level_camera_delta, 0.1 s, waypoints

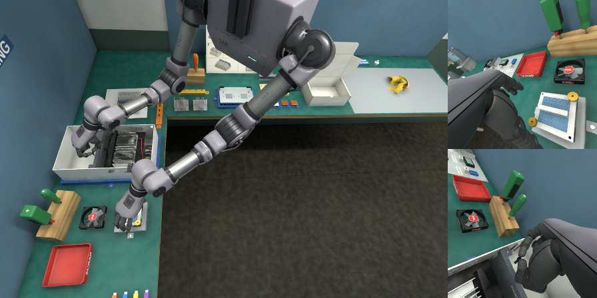R -481 886 525, 1 100 0, -79 0 -62, 0, tips 15 37 109, 21 54 110, 5 44 66, -12 41 59, -27 39 54. L -278 917 290, 0 100 0, 64 0 77, 96, tips 15 12 123, 26 -105 124, 5 -106 125, -16 -106 122, -40 -102 103. Base. Camera 1067, 7 84 54, 100 -8 0

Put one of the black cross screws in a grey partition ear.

R483507473500498501500t501503499i500497497m500500500r500500500l500500500 L500500500500500500500 B500500500
